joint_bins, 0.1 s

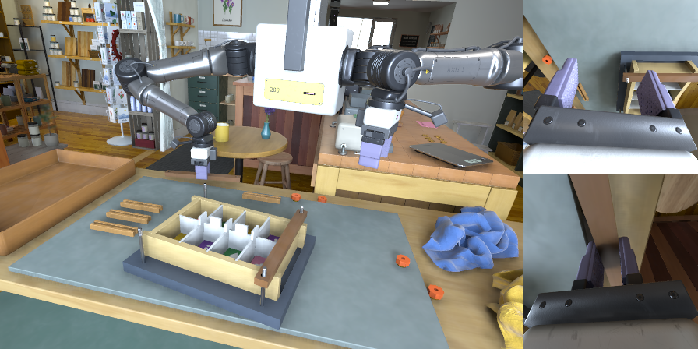R joints 73 57 -113 136 -123 73 -22, 299 -229 37, -1 0 -100, -95 -32 1, 23. L joints 102 61 -101 116 95 -87 -46, 460 300 250, 0 0 -100, 98 -17 0, 77. Torso joints 523. Base. Camera 1126 302 454, -86 -33 -39, -38 92 6

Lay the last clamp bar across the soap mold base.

136 123 130 124 139 129 114 40 128 128 128 128 128 128 128 209 128 128 128 128
